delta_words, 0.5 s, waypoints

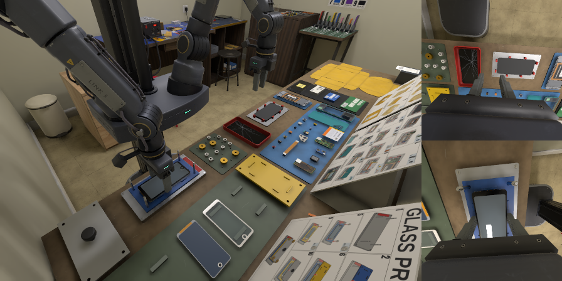R -149 495 385, 0 100 0, -71 0 71, 69. L 201 361 764, 0 100 0, 72 0 69, 35. Base. Camera 533, 1 65 76, 100 -1 0

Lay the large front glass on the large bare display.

R down 5 tipaway 0 open 13 L right 0 B500500500
